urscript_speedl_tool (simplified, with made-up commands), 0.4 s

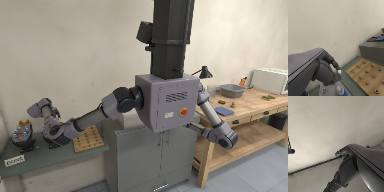R 388 428 1221, 64 -68 36, -74 -41 54, 96, tips 15 -12 123, 26 105 124, 5 106 125, -16 106 122, -40 102 103. L -606 585 1070, 19 91 36, 20 32 -92, 2, tips 14 -34 124, 21 -57 126, 5 -44 68, -12 -41 60, -27 -39 55. Base. Camera 813, 1 34 94, 100 -3 0

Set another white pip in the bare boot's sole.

right: speedl(in_tool([0.000, 0.000, 0.000, 0.00, 0.00, 0.00]), a=5)
right: rq_move(0)
right: set_thumb([0.000, 0.000, 0.000])
right: set_index([0.000, 0.000, 0.000])
right: set_middle([0.000, 0.000, 0.000])
right: set_ring([0.000, 0.000, 0.000])
right: set_little([0.000, 0.000, 0.000])
left: speedl(in_tool([-0.139, -0.013, -0.035, -0.14, 0.38, -1.13]), a=5)
left: rq_move(255)
left: set_thumb([0.000, -0.003, 0.000])
left: set_index([0.000, 0.000, 0.000])
left: set_middle([0.000, 0.000, 0.000])
left: set_ring([0.000, 0.000, 0.000])
left: set_little([0.000, 0.000, 0.000])
set_base([0.000, 0.000, 0.000])
